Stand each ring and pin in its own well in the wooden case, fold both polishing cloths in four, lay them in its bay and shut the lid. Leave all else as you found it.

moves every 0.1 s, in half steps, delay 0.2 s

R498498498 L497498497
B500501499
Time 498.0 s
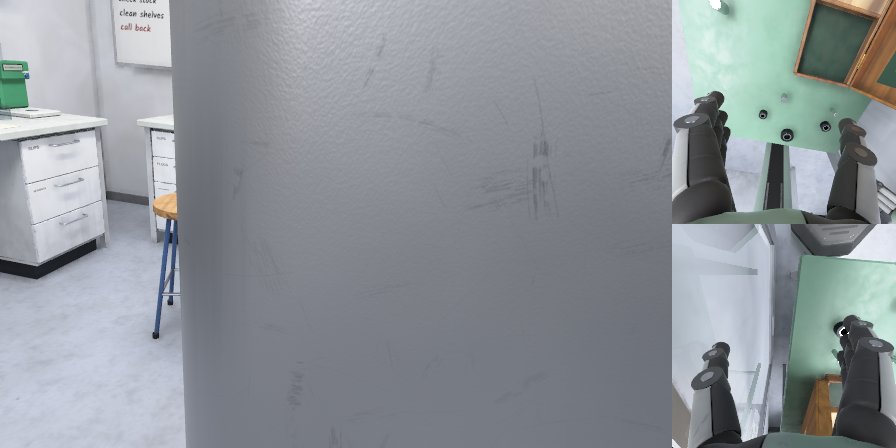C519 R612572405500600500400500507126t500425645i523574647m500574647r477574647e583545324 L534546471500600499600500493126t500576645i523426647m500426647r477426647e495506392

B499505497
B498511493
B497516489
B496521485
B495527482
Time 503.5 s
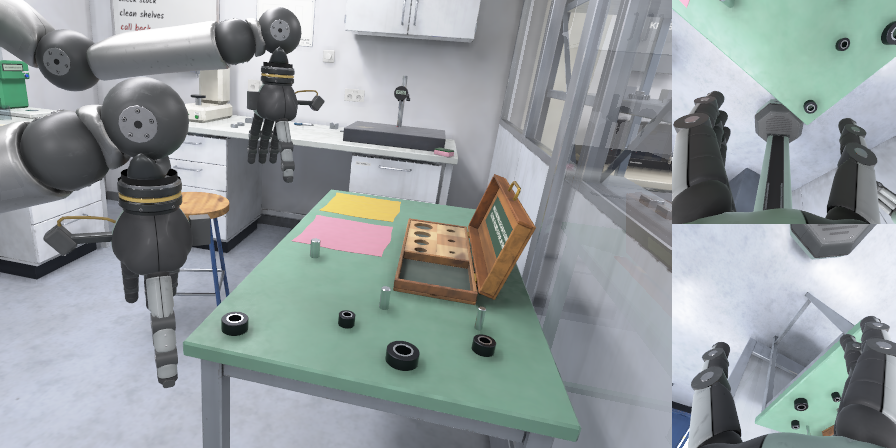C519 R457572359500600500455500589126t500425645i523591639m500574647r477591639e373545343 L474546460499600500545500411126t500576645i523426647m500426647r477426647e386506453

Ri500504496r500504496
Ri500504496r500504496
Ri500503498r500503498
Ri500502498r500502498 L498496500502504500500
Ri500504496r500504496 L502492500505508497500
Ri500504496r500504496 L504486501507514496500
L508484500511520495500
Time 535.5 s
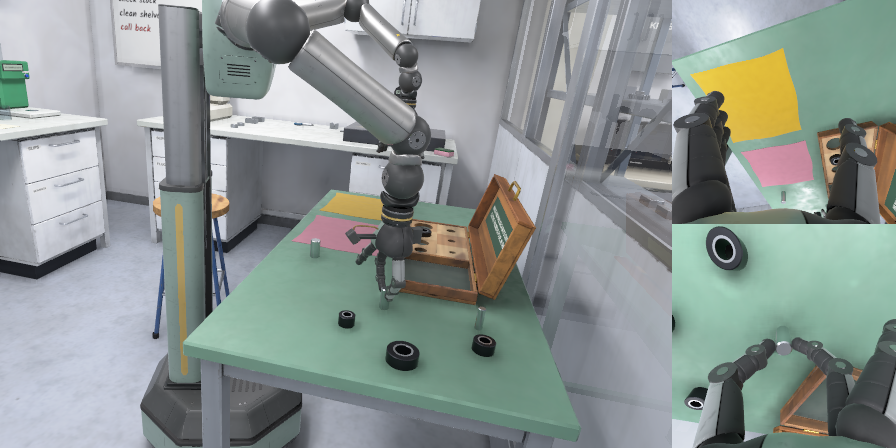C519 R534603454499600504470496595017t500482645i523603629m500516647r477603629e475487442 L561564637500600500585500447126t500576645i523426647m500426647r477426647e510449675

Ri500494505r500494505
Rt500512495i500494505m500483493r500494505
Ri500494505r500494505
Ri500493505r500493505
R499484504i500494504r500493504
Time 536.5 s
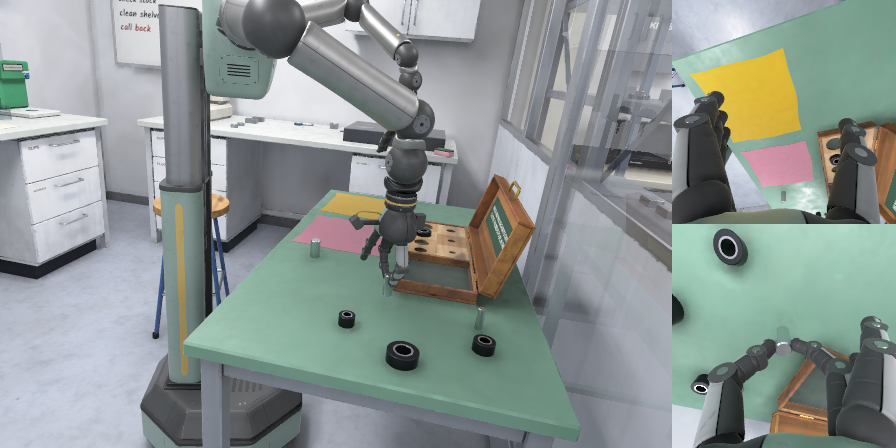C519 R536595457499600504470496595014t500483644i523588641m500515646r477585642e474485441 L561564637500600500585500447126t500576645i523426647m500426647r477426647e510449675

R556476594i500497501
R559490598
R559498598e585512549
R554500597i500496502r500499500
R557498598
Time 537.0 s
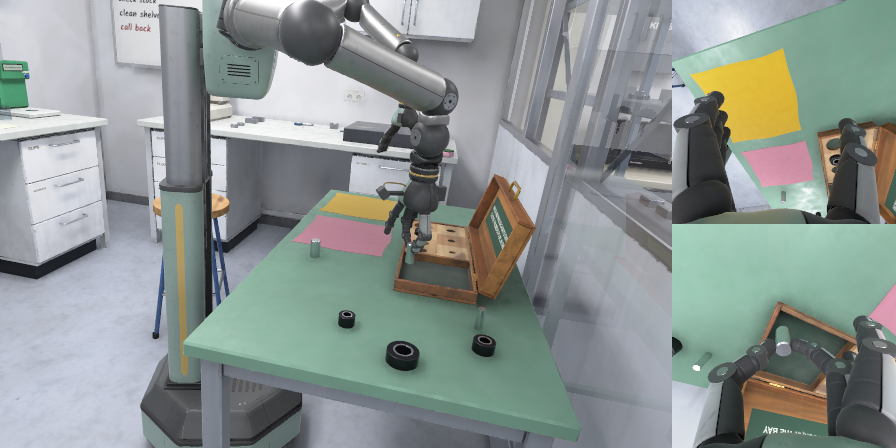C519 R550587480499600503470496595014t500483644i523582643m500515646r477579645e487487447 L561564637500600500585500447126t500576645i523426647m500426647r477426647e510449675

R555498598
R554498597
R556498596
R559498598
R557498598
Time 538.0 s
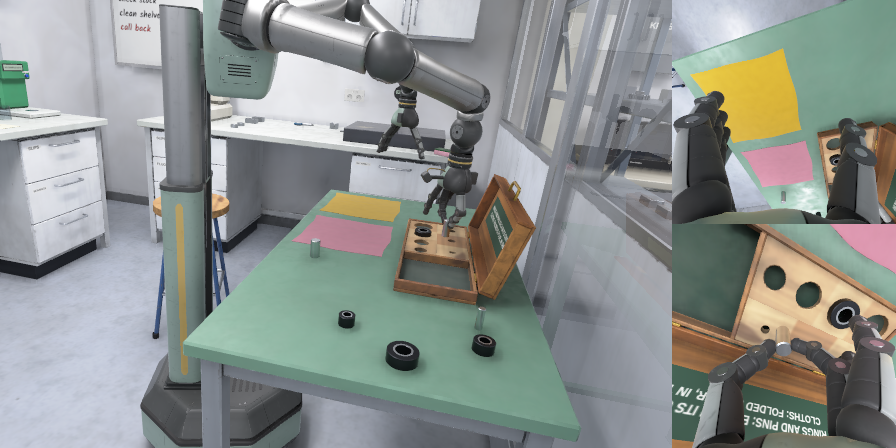C519 R583589532498600503470496595014t500483644i523579645m500515646r477578645e525493488 L561564637500600500585500447126t500576645i523426647m500426647r477426647e510449675

R521528540
R508524517
hold
hold
hold
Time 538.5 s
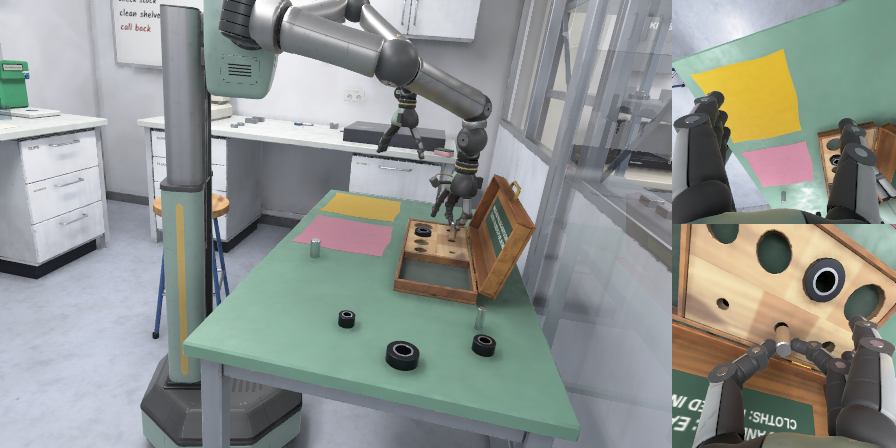C519 R591595544499600503470497595014t500483644i523579645m500515646r477578645e531495510 L561564637500600500585500447126t500576645i523426647m500426647r477426647e510449675

hold
hold
hold
R494500499
hold
R496498499
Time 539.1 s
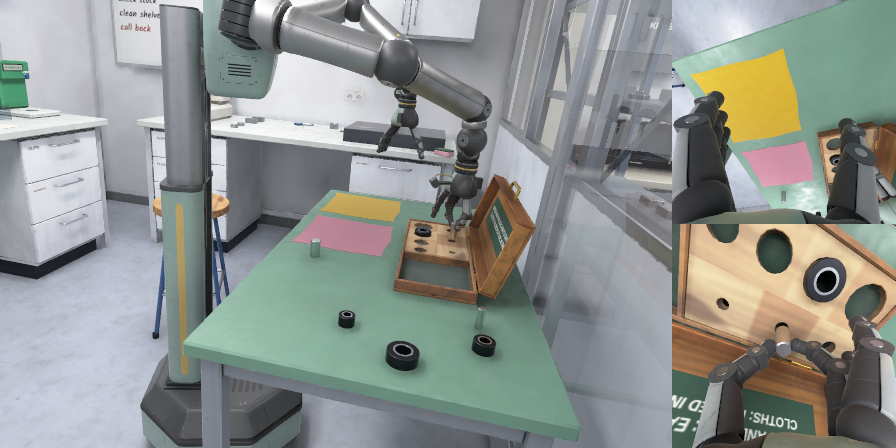C519 R591595544499600503470497595014t500483644i523579645m500515646r477578645e531495510 L561564637500600500585500447126t500576645i523426647m500426647r477426647e510449675

hold
hold
R496498499
R493500497
R496502499
R498504500
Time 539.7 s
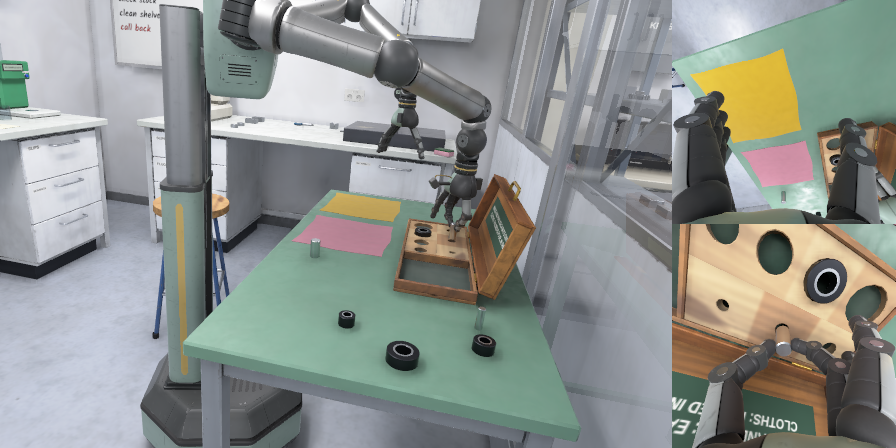C519 R590596544499600503470497595014t500483644i523579645m500515646r477578645e531495509 L561564637500600500585500447126t500576645i523426647m500426647r477426647e510449675

R500506500
R500508500
R498506502
R496504501
R496502499
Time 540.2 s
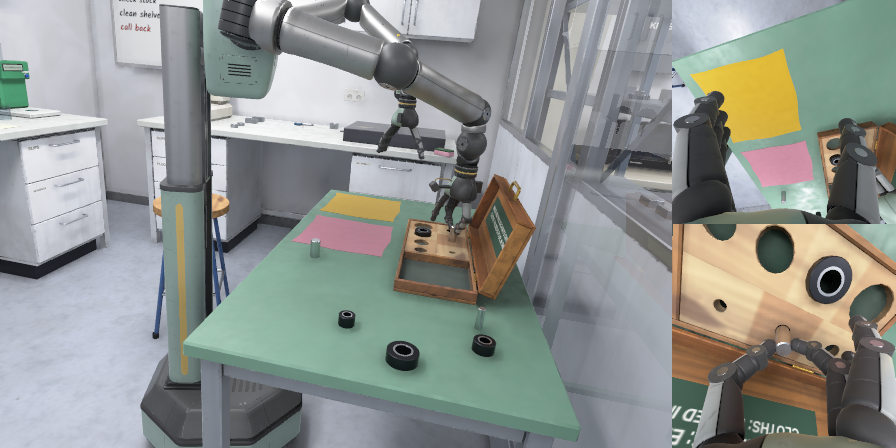C519 R591598544499600503470497595014t500483644i523579645m500515646r477578645e530496511 L561564637500600500585500447126t500576645i523426647m500426647r477426647e510449675

hold
hold
hold
R496502499
R496508499
R496510499
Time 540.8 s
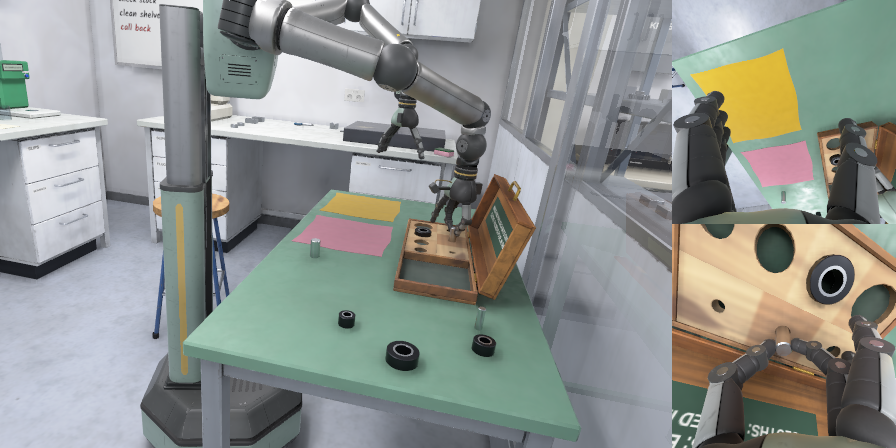C519 R591599544499600503470497595014t500483644i523579645m500515646r477578645e530497512 L561564637500600500585500447126t500576645i523426647m500426647r477426647e510449675

R496510501t500509497i500499500m500487495r500499500
R496506501t500503499m500495499r500499500
Rt500499500i500501500m500501500r500501500
Ri500501500r500501500
R496496499t500501500m500499500
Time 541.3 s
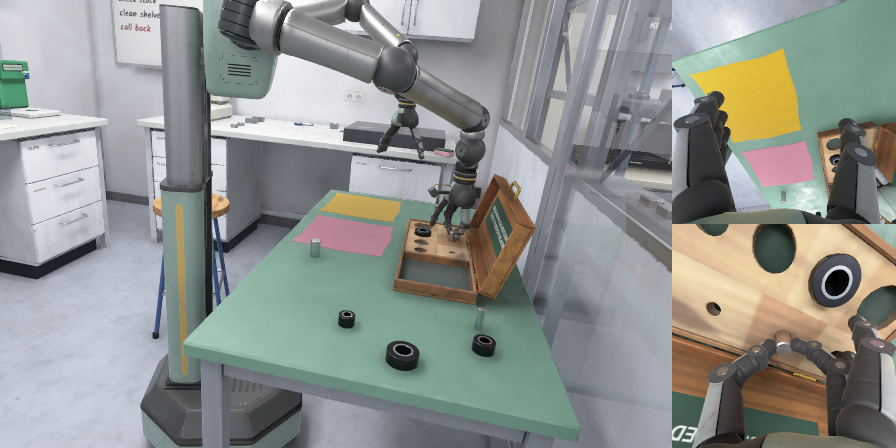C519 R591601544499600503470497595015t500482644i523578645m500515646r477577645e530499513 L561564637500600500585500447126t500576645i523426647m500426647r477426647e510449675

R490480490t500501500m500499500
R481462478500498500500t500498500m500501500
R465458452500496500500t500494500i500503499m500506499r500503499
R447466430500494500500t500490500i500512493m500510500r500513493
R440480413500494500500t500488500i500517489m500513500r500516490
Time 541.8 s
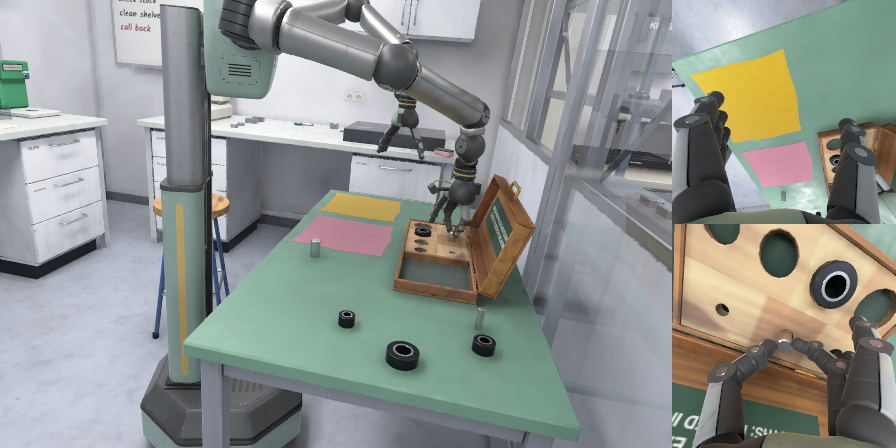C519 R589598542499600503469497595018t500481644i523579645m500517646r477579645e530496507 L561564637500600500585500447126t500576645i523426647m500426647r477426647e510449675

R437492410500494502500t500488500i500515490m500512500r500516489
R435500410500494502500t500492500i500512491m500508500r500511492
R436500414500494500500i500508494r500508493e453488418
R436500414500494500500i500505495r500505496
R438498413500494500500
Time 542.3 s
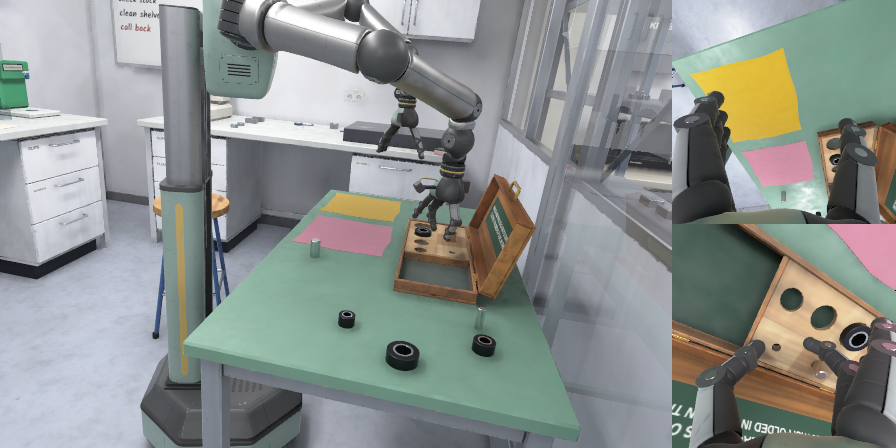C519 R574593520499600503464497593046t500468645i523597634m500531646r477597634e519493479 L561564637500600500585500447126t500576645i523426647m500426647r477426647e510449675

R435500412500494502500r500502498
R435500412500494502500i500504496
R436502414500494500500i500504496
R436500414500494500500i500504496
R435500412500494500500i500504496
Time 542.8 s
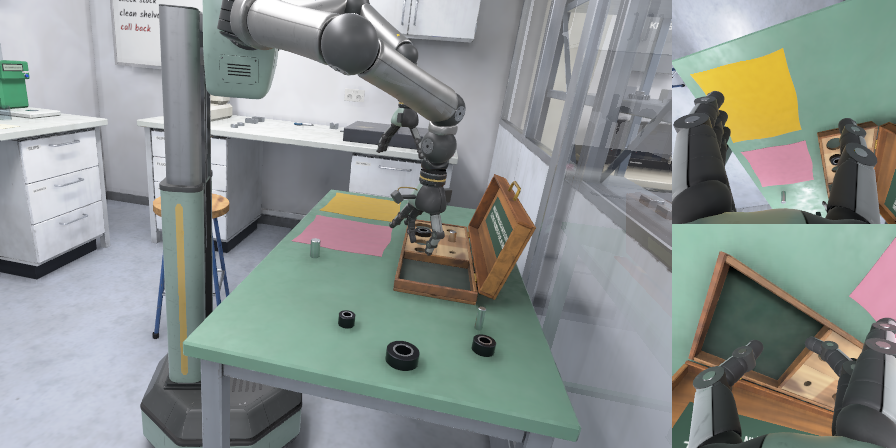C519 R557594496498600503459496591049t500466645i523598633m500533646r477602630e502489458 L561564637500600500585500447126t500576645i523426647m500426647r477426647e510449675

R438500413500494500500i500504496
R438500413498494500500i500504496
R438500413500494500500
R436500414500494500500
R436500414500494500500
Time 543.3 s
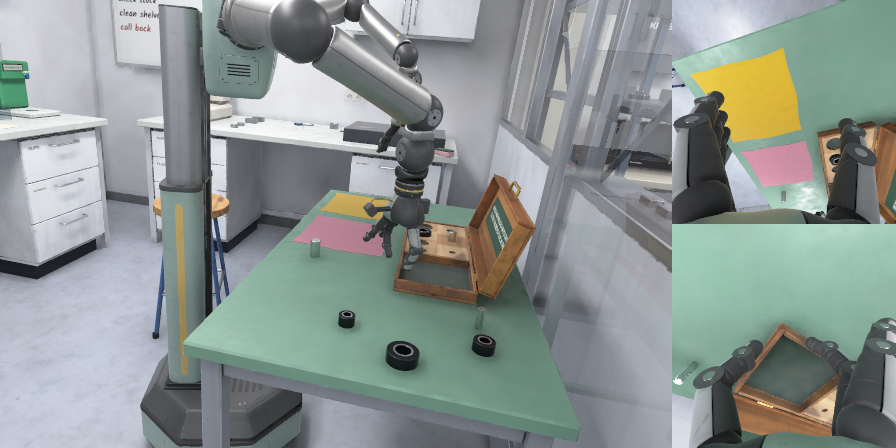C519 R540595472498600503454496588049t500466645i523598633m500533646r477602629e482486445 L561564637500600500585500447126t500576645i523426647m500426647r477426647e510449675

R438500415500496500500i500504496
R438502413498496500500
R439508417498494500500
R444514424500494500500
R460520448500496500500i500504496
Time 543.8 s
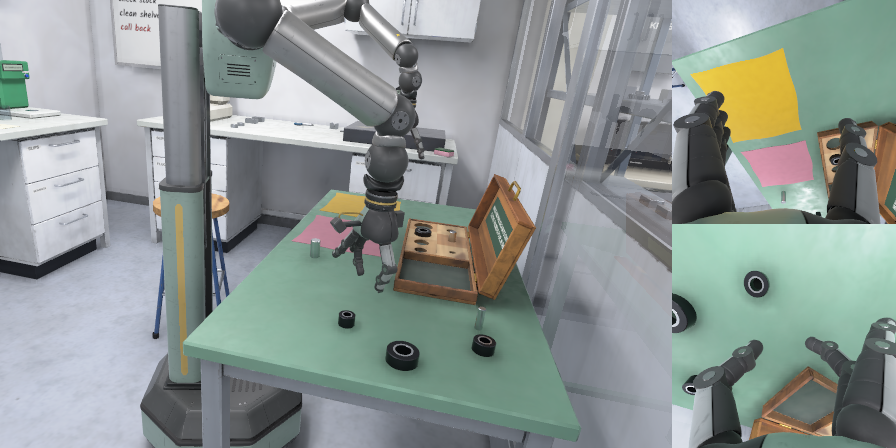C519 R523595448498600503449496586049t500466645i523598633m500533646r477602629e463482438 L561564637500600500585500447126t500576645i523426647m500426647r477426647e510449675

R477522470
R489514488
hold
Ri500504496
hold
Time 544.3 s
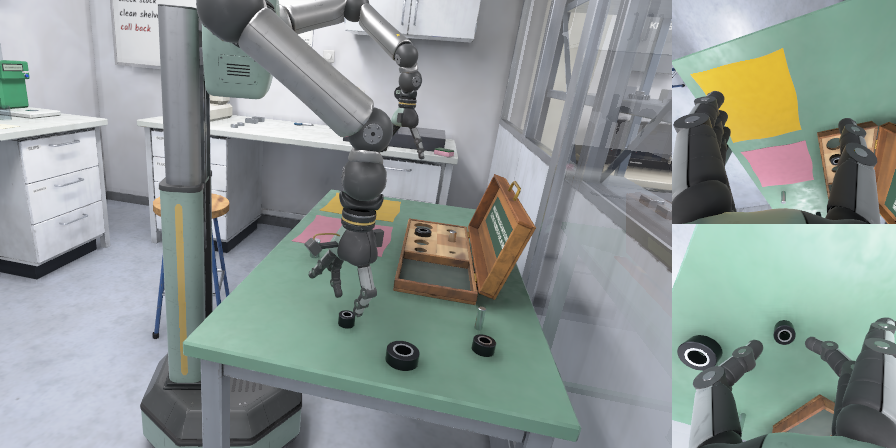C519 R514601435498600503447496584049t500466645i523598634m500533646r477602629e458481437 L561564637500600500585500447126t500576645i523426647m500426647r477426647e510449675

hold
hold
R498498502500498500500
Ri500504497
hold
hold
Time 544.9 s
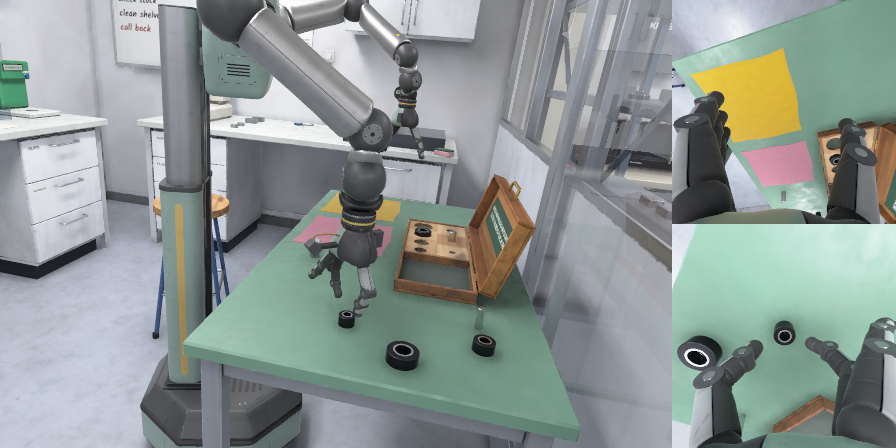C519 R514601435498600503446496584049t500466645i523597634m500533646r477602629e458481437 L561564637500600500585500447126t500576645i523426647m500426647r477426647e510449675

R499514504500502498500t500503500i500504496m500497500
R499530506i500503497m500495500r500499501
R499534506t500501500m500499500r500501500
R501530504t500503500m500498500
R498518502t500506500m500495500
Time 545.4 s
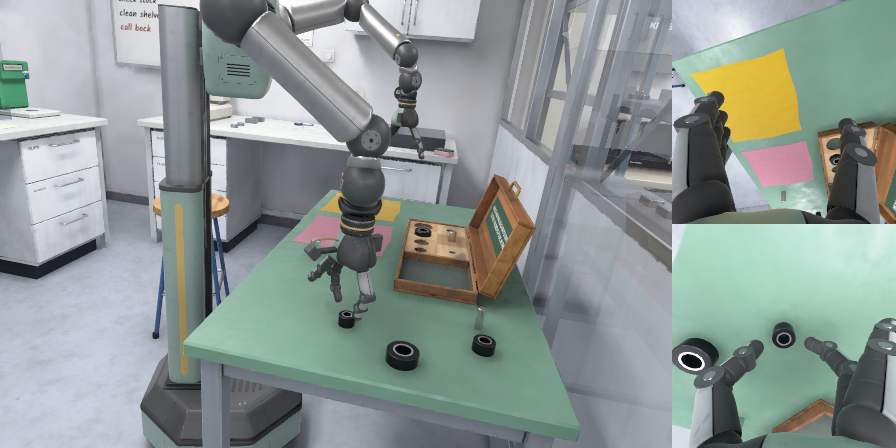C519 R514604436498600503447496584046t500467645i523599632m500531646r477602629e460482438 L561564637500600500585500447126t500576645i523426647m500426647r477426647e510449675

Rt500509500m500491500
R496498501t500511500m500489500
Rt500502500m500497500r500499501
Rt500506498i500501499m500491497r500497503
Rt500510496i500498502m500485494r500494505
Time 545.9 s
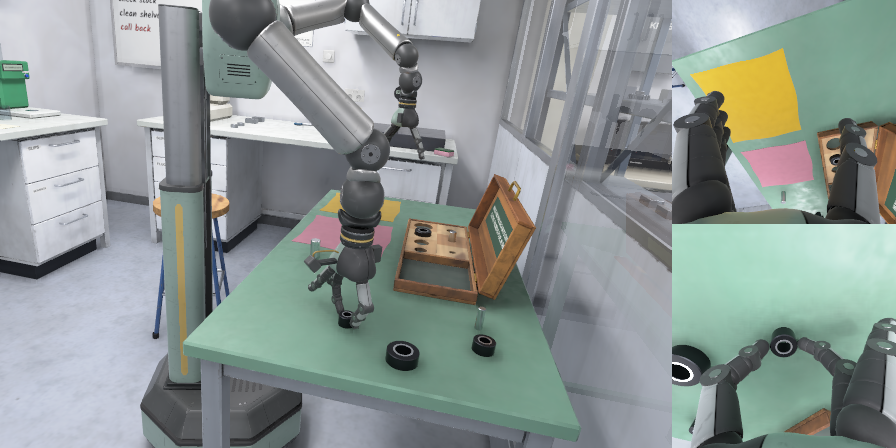C519 R514609436498600503447496584030t500475645i523599632m500523646r477603629e462483438 L561564637500600500585500447126t500576645i523426647m500426647r477426647e510449675

Rt500512496i500495504m500482493r500493506
Rt500512496i500494505r500493505
Ri500494504m500483494r500494505
Ri500495503r500493505
R498494502i500497502r500493504
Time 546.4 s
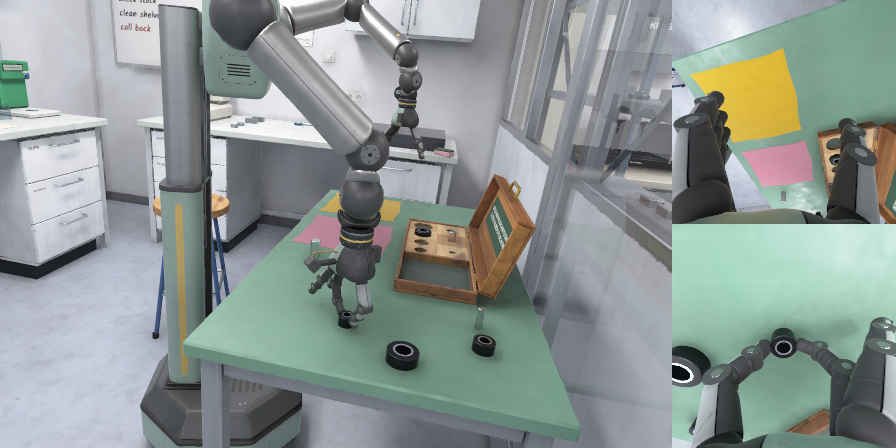C519 R514609436498600503447496584026t500477644i523595636m500520645r477596635e462483438 L561564637500600500585500447126t500576645i523426647m500426647r477426647e510449675

R501474506
R505452511r500495503
R512438528500496500500r500493504
R525436548500492500500
R538448569500490500500
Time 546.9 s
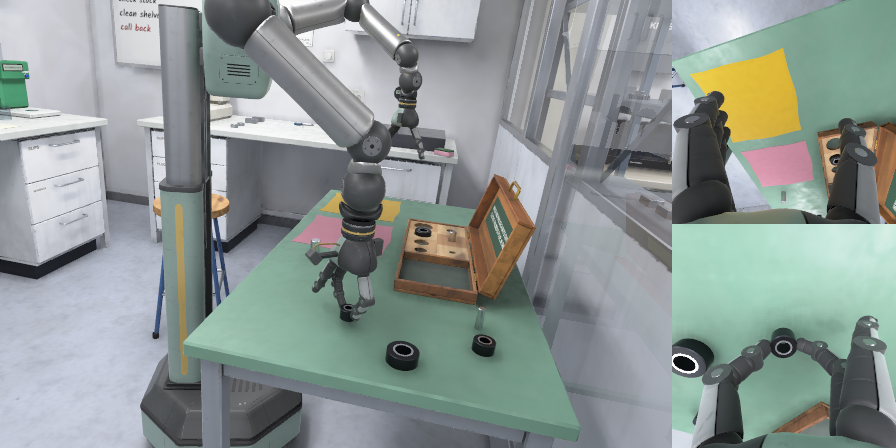C519 R515604437498600503447497584026t500477644i523586642m500520645r477587640e460482438 L561564637500600500585500447126t500576645i523426647m500426647r477426647e510449675

R546466586500488500500i500502499r500497501
R551484593500486500500
R551494593500486500500r500497501e573514516
R552498595500486500500
R554496595500486500500
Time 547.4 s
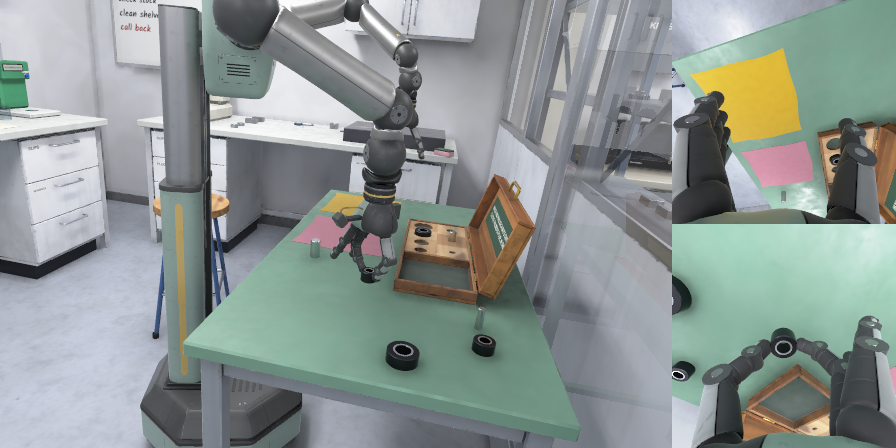C519 R526593456498600503438497579026t500477644i523588641m500520645r477580644e465482439 L561564637500600500585500447126t500576645i523426647m500426647r477426647e510449675

R550498595500486500500
R549498593500488500500
R549498593500488500500
R552498595500486500500e585508553
R552498595500486500500
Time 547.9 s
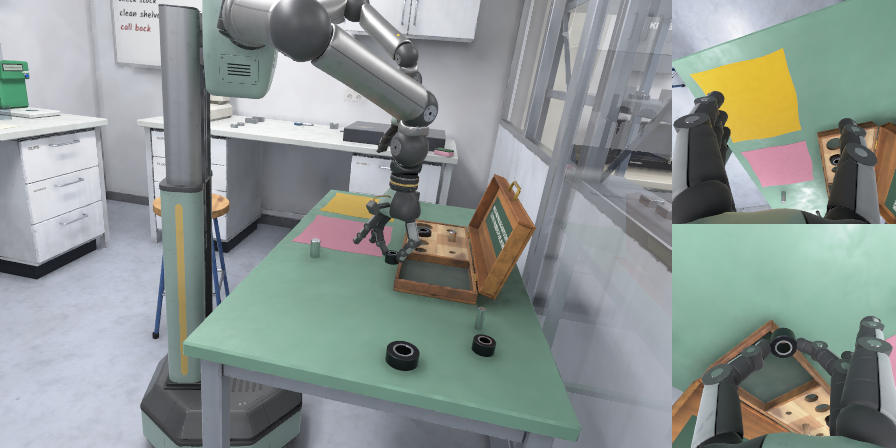C519 R540593481498600502429497570026t500477644i523588641m500520645r477578645e486486446 L561564637500600500585500447126t500576645i523426647m500426647r477426647e510449675

R551496593500488500500
R549500593500488500500
R549504593502488498500
R543512585500488498500
R539520573500488500500
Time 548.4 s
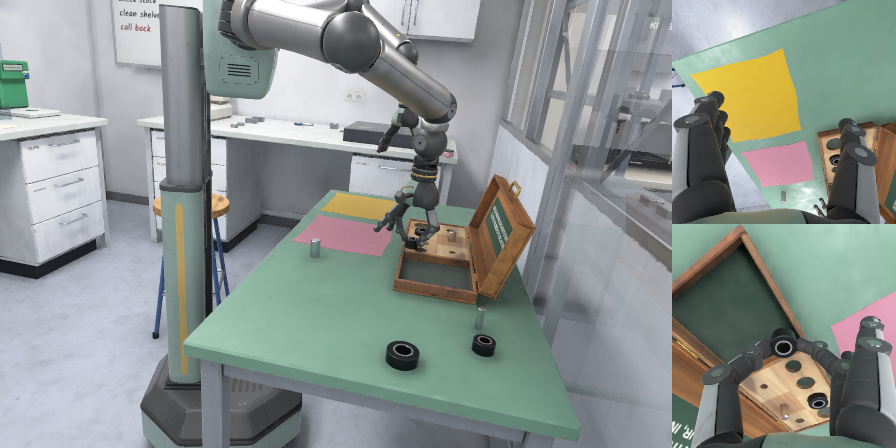C519 R555593506497600502421497561026t500477644i523588640m500520645r477578645e507489462 L561564637500600500585500447126t500576645i523426647m500426647r477426647e510449675

R525526550500492500500
R512526528500496498500
R503516512
hold
hold
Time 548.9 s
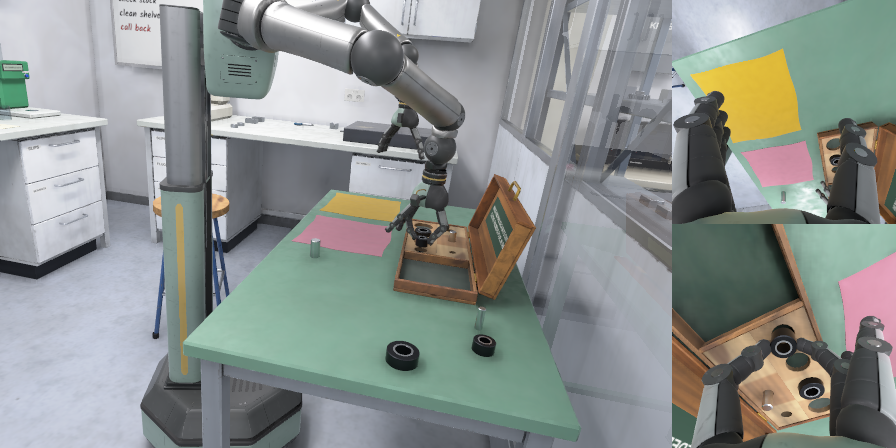C519 R565599522497600501416497554026t500477644i523588640m500520645r477578645e518494477 L561564637500600500585500447126t500576645i523426647m500426647r477426647e510449675

hold
R498498500
R498500498
R496504499
R496506499
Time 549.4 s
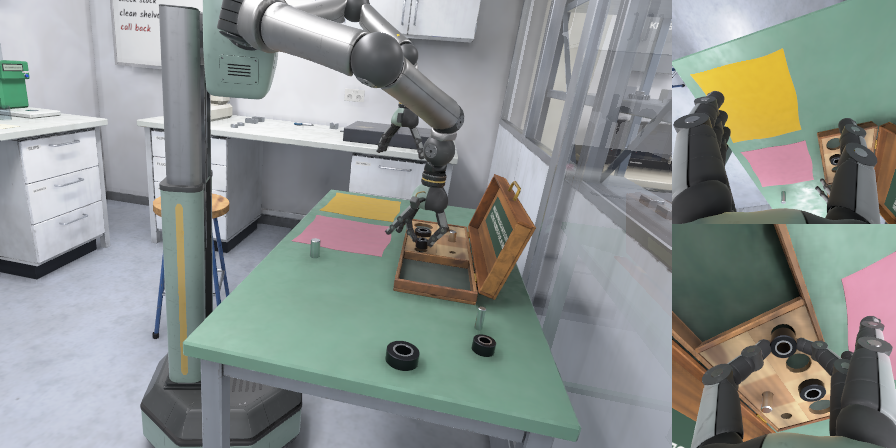C519 R565600523498600502416497554026t500477644i523588640m500520645r477578645e518495477 L561564637500600500585500447126t500576645i523426647m500426647r477426647e510449675

R496508501
R498508502
R498506502
R498506500
hold
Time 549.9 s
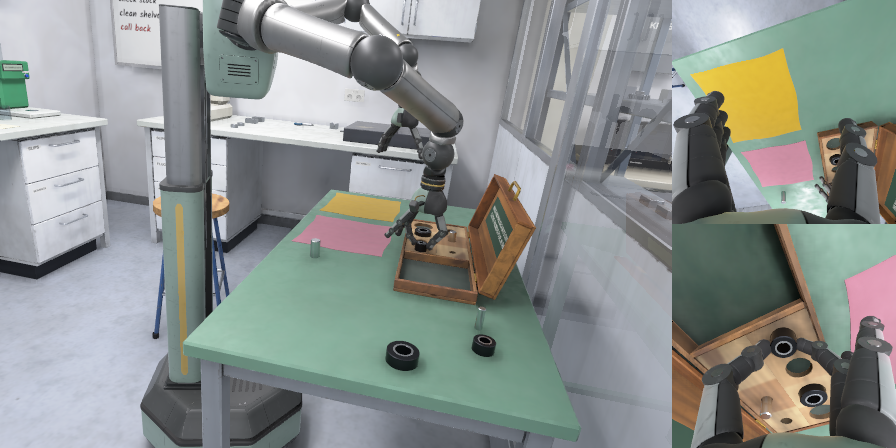C519 R565603523498600502416497554026t500477644i523588640m500520645r477578645e518496478 L561564637500600500585500447126t500576645i523426647m500426647r477426647e510449675

hold
R498498500
hold
Rt500509497m500487496
R496498501t500503499m500496499
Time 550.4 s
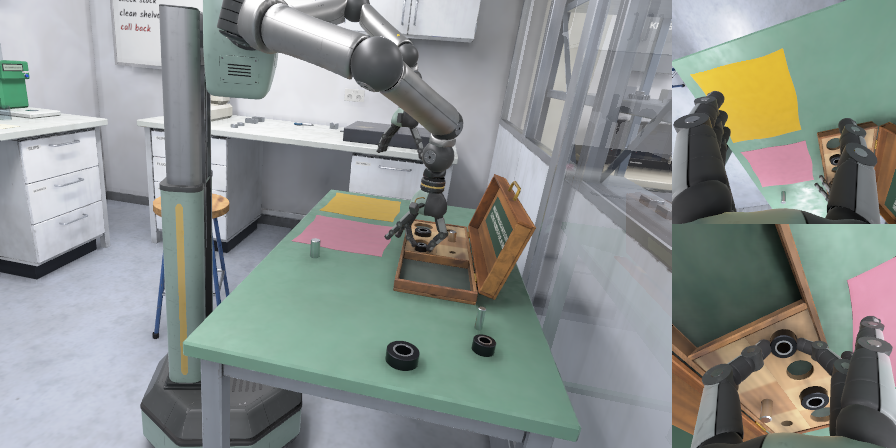C519 R565604522498600502416497554026t500477644i523588640m500520645r477578645e518496478 L561564637500600500585500447126t500576645i523426647m500426647r477426647e510449675

Rt500499500m500501500
R498500500
R498496498t500499500
R499476494t500498500m500500499
R502456483t500499500m500499500
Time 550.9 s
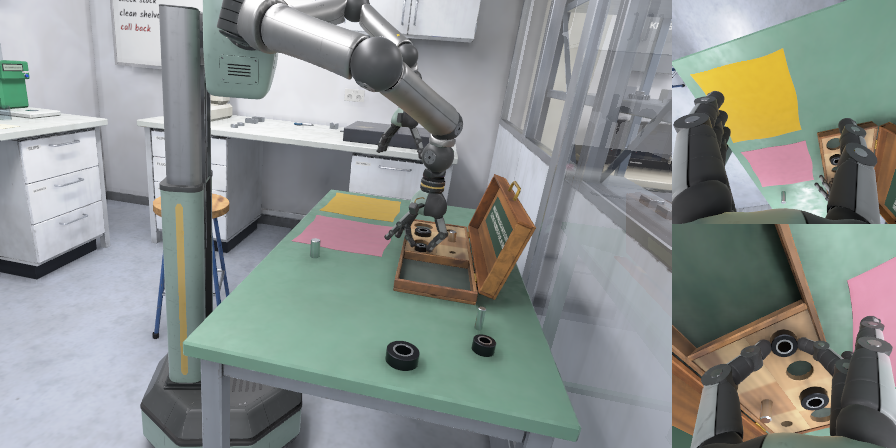C519 R565604522498600502416497554029t500476644i523588640m500523646r477578645e518496478 L561564637500600500585500447126t500576645i523426647m500426647r477426647e510449675

R506448456502506500500t500501500i500503498r500504498
R510452426503514497500t500500501i500507495m500501501r500513493e474466455
R514466405505516497500t500499501r500514492
R516480398503514497500i500505496m500502501r500514492
R518490396503514497500i500505496r500512492
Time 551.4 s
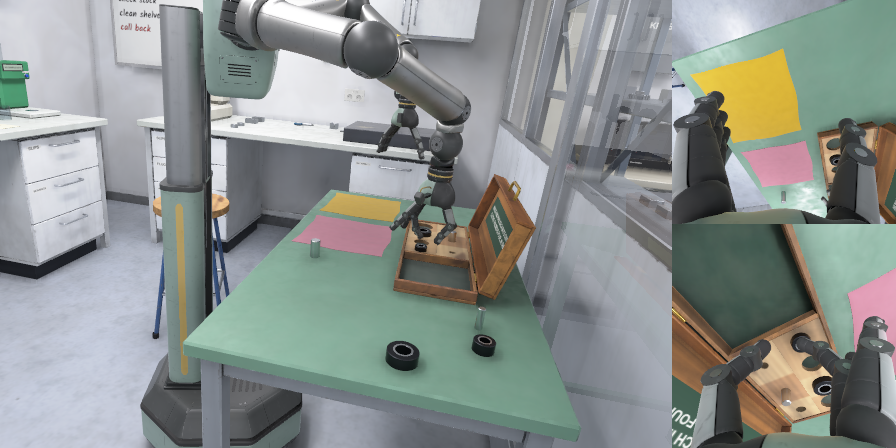C519 R567593510499600504420497559030t500475644i523592638m500523646r477585641e514490470 L561564637500600500585500447126t500576645i523426647m500426647r477426647e510449675

R518494398503516497500r500510492
R516496396503516495500i500505496
R516494396503516495500r500504497
R514494397503516495500i500504497
R516494398503516495500i500504496
